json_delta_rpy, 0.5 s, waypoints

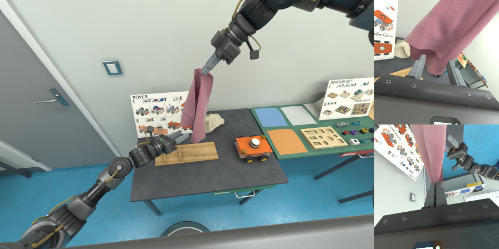R 585 -110 1366, 5 57 -82, -100 9 0, 2. L 528 -20 1081, 55 -83 -13, -69 -53 49, 50. Base. Head -5 50. Camera 127 -7 1628, 64 -6 -77, -9 -100 0

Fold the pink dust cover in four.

{"right": {"position": {"x": -14.9, "y": 1.3, "z": 30.0}, "rotation": {"roll": -0.3, "pitch": 0.3, "yaw": -0.3}, "grip": 0.00}, "left": {"position": {"x": -5.1, "y": 10.5, "z": 6.0}, "rotation": {"roll": -14.8, "pitch": 9.0, "yaw": -10.7}}, "base": {"forward": 0.6, "left": 0.0, "turn_left": 0.0}}
